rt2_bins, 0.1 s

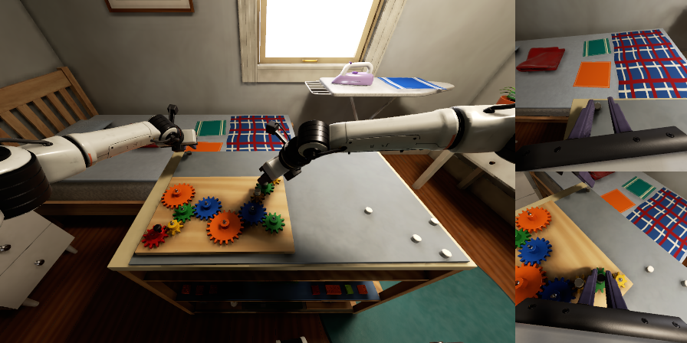R 549 -73 78, 43 30 -85, 57 -82 0, 19. L 796 223 59, 70 3 -72, 4 -100 0, 33. Base. Camera 153 -8 489, 73 -8 -68, -10 -99 0

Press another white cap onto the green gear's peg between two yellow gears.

0 128 128 128 128 128 128 196 128 128 128 128 128 128 189 128 128 128
